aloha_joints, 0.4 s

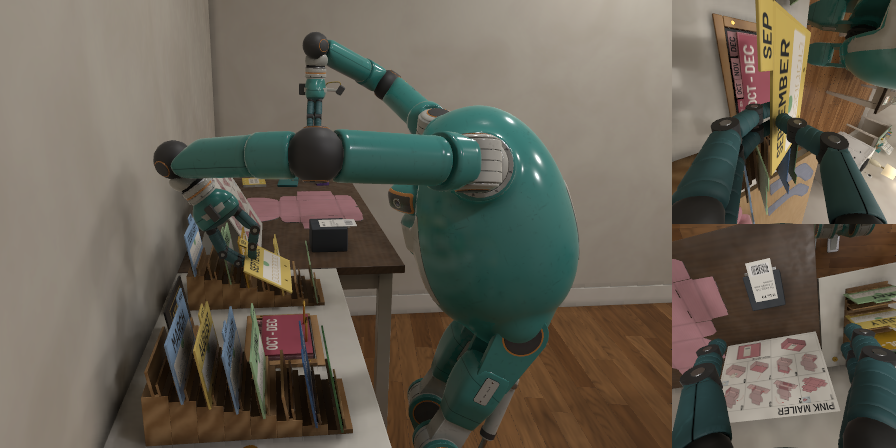R joints 107 95 -58 109 116 -110 -45, 387 -343 367, 1 0 -100, 0 100 0, 126, tips 0 -75 146, 12 74 147, -12 74 147. L joints 104 55 -87 64 -55 111 -140, 476 245 199, -58 -7 -81, -80 -11 59, 0, tips 0 -1 142, 12 -14 149, -12 -14 149. Torso joints 451. Base. Camera 285 1313 576, 2 -96 -28, -100 -3 1
[1.810, 0.966, -1.527, 1.117, -0.964, 1.940, -2.439, 0.00, 0.000, -0.001, 0.142, 0.012, -0.014, 0.149, -0.012, -0.014, 0.149, 1.861, 1.659, -1.010, 1.903, 2.017, -1.919, -0.784, 1.00, 0.000, -0.075, 0.146, 0.012, 0.074, 0.147, -0.012, 0.074, 0.147, 0.451, 0.000, 0.000, 0.000]

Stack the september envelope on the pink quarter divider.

[1.658, 0.780, -1.550, 0.843, -0.983, 1.985, -2.581, 0.00, 0.000, -0.011, 0.137, 0.012, 0.002, 0.143, -0.012, 0.001, 0.143, 1.861, 1.660, -1.010, 1.904, 2.018, -1.919, -0.784, 1.00, 0.000, -0.075, 0.146, 0.012, 0.074, 0.147, -0.012, 0.074, 0.147, 0.451, 0.000, 0.000, 0.000]
